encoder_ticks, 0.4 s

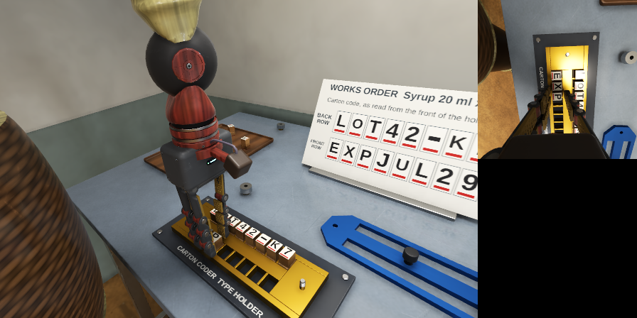R joints 51 13 58 104 0 6 -117, 257 -278 50, -1 0 -100, 92 -40 -1, 30. Torso joints 413. Base. Camera -24 -451 370, 81 33 -49, 32 -94 -9
2626,2200,2703,3228,2045,2113,715,30,413,0,0,2048

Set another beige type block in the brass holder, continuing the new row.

2613,2166,2686,3255,2045,2137,723,30,413,0,0,2048
